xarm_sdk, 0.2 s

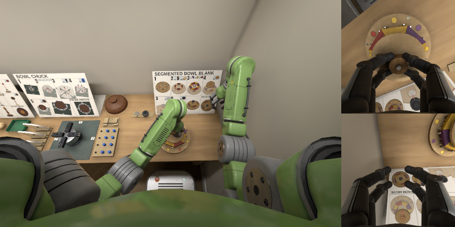R 483 -265 212, 0 0 -100, 0 100 0, 27, tips 18 -22 147, 18 21 147, -18 21 147, -18 -21 146. L 371 -20 100, 0 0 -100, 50 87 0, 15, tips 19 16 146, 18 -15 146, -18 -17 145, -18 18 146. Base. Head 0 60. Camera 99 -1 790, 49 0 -87, 0 -100 0
right.set_servo_cartesian([482.9, -265.0, 211.7, -179.7, -0.3, -179.9])
right.set_gripper_position(182)
right.move_thumb(18.2, -21.5, 146.8)
right.move_index(18.4, 21.5, 146.7)
right.move_middle(-18.4, 21.5, 146.5)
right.move_ring(-18.4, -21.2, 146.4)
left.set_servo_cartesian([370.6, -19.9, 100.1, 179.8, 0.0, 150.0])
left.set_gripper_position(101)
left.move_thumb(18.5, 15.6, 145.6)
left.move_index(18.4, -15.3, 145.5)
left.move_middle(-18.4, -16.8, 145.2)
left.move_ring(-18.4, 18.0, 145.6)
base.move(0.0, 0.0, 0.0)
head.move(0.0, 60.2)

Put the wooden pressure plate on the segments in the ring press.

right.set_servo_cartesian([482.9, -265.3, 211.6, -179.7, -0.2, -179.9])
right.move_thumb(18.2, -21.4, 146.8)
right.move_index(18.4, 21.4, 146.7)
right.move_middle(-18.4, 21.8, 146.6)
right.move_ring(-18.4, -21.0, 146.0)
left.set_servo_cartesian([370.6, -19.4, 94.5, 179.9, 0.0, 150.0])
left.set_gripper_position(0)
left.move_thumb(17.2, 4.1, 141.1)
left.move_index(19.9, 3.5, 137.6)
left.move_middle(-16.4, 2.2, 137.2)
left.move_ring(-16.4, -4.0, 136.5)
base.move(-0.1, 0.0, 0.0)
